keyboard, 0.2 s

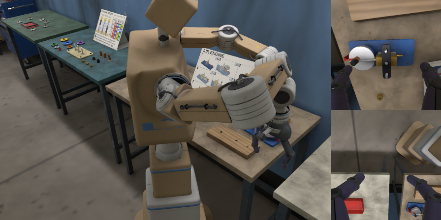R 284 637 669, 0 100 0, -63 0 77, 80, tips 0 -49 146, 0 48 147. L 411 820 1153, 0 100 0, -59 1 81, 126, tips 0 74 146, 0 -73 147. Base. Camera 1794, -4 55 83, 100 7 0

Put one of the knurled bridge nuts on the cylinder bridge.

L> a10 r6 w11 x5 thumb 0 -8 0 index 0 7 0
